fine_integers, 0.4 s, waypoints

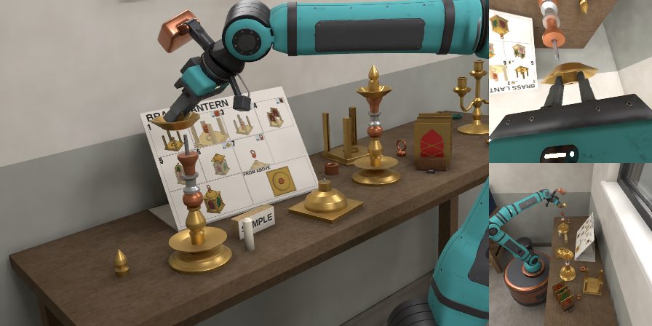R 356 346 311, 60 45 -66, -59 81 1, 27. Camera -636 690 516, 86 -42 -29, -46 -89 -9
35612,34565,31099,-7108,22019,3367,2739

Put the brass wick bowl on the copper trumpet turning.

36232,32975,30282,-7041,22006,3288,0
